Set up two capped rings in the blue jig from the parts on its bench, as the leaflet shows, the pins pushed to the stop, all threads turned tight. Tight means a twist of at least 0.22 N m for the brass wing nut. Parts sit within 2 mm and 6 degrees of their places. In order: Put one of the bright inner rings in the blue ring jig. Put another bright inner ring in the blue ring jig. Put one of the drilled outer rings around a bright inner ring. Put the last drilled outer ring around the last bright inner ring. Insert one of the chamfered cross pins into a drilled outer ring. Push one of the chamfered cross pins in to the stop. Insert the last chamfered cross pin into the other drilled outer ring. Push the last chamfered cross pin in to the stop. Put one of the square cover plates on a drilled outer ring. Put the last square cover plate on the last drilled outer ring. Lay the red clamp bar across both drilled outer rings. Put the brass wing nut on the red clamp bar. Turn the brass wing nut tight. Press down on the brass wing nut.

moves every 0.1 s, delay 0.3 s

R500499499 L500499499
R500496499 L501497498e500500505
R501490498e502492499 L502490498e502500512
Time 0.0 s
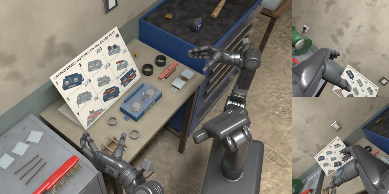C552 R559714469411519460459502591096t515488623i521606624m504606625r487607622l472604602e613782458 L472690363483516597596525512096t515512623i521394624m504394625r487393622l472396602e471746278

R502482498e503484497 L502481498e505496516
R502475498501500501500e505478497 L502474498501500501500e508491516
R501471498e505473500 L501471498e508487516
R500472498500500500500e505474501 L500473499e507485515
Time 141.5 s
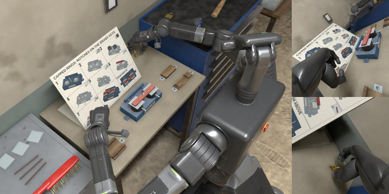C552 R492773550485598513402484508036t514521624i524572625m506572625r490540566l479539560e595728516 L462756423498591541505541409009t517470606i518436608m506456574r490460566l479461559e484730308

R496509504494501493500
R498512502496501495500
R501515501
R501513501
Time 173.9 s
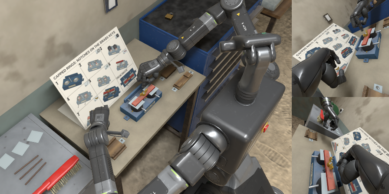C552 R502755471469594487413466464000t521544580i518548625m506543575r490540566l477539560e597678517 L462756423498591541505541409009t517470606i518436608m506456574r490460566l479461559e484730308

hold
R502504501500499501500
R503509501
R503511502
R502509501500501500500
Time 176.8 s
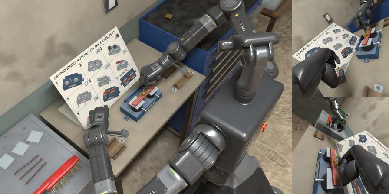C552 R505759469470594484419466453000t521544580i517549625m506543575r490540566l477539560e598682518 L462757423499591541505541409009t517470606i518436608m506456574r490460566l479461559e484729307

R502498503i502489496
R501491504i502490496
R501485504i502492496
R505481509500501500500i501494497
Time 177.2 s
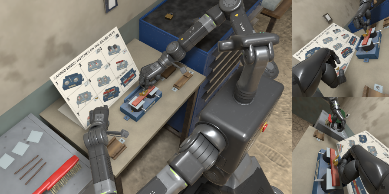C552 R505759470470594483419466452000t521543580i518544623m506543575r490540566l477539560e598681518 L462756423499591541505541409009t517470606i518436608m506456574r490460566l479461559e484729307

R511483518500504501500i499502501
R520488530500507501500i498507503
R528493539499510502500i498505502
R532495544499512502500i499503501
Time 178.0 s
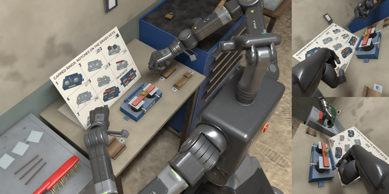C552 R518751490465593487413462467000t521543581i518545623m506543575r490540566l477539560e621676518 L462756423498591541504541409009t517470606i518436608m506456574r490460566l479461559e484730308

R524498532499509501500e540518496
R525497534499509501500e541519494
R521498529500507501500e531517494
R514498521500505500500e521513496
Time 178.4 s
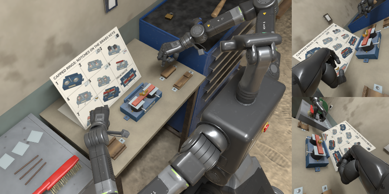C552 R528750503461592491411460478000t521544580i518547624m506543575r490540566l477539560e637683518 L462756423498591541505541409009t517470606i518436608m506456574r490460566l479461559e484730308

R507499510500503500500
hold
hold
hold
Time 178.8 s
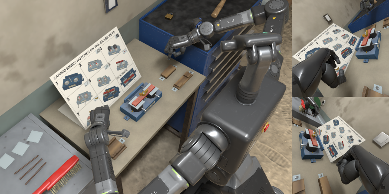C552 R535749512459591493410459486000t521544580i518547624m506543575r490540566l477539560e647688516 L462756423498591541504541409009t517470606i518436608m506456574r490460566l479461559e484729308

hold
hold
hold
hold
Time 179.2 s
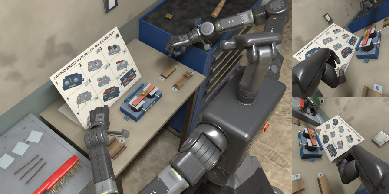C552 R535750512460591494410459486000t521544580i518547624m506543575r490540566l477539560e647688516 L462756423498591541504541409009t517470606i518436608m506456574r490460566l479461559e484729308

hold
hold
hold
hold
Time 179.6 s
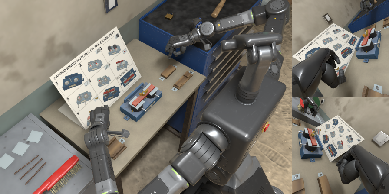C552 R535750512460591494410459486000t521544580i518547624m506543575r490540566l477539560e647688516 L462756423498591541504541409009t517470606i518436608m506456574r490460566l479461559e484729308

hold
hold
hold
hold
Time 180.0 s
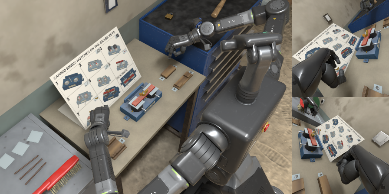C552 R535750512460591494410459486000t521544580i518547624m506543575r490540566l477539560e647688516 L462756423498591541504541409009t517470606i518436608m506456574r490460566l479461559e484729308

done
